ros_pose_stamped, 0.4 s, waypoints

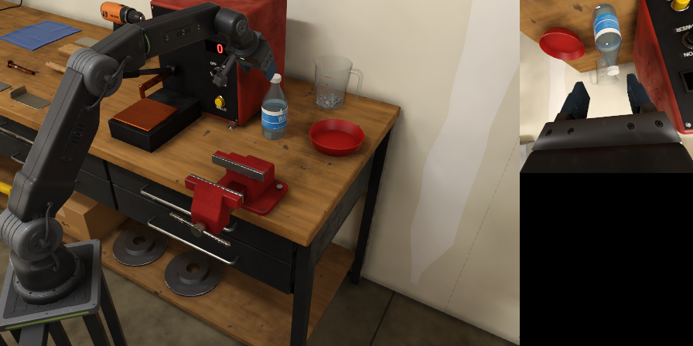R 531 353 257, 43 40 -81, -66 75 2, 61. Camera 277 -686 767, 19 76 -62, 97 -24 0
pose: {position: {x: 0.5310, y: 0.3527, z: 0.2568}, orientation: {x: -0.331, y: 0.891, z: 0.118, w: 0.287}}
gripper: {position: 0.0610}

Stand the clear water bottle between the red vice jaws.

pose: {position: {x: 0.5797, y: 0.4034, z: 0.2321}, orientation: {x: -0.360, y: 0.868, z: 0.132, w: 0.316}}
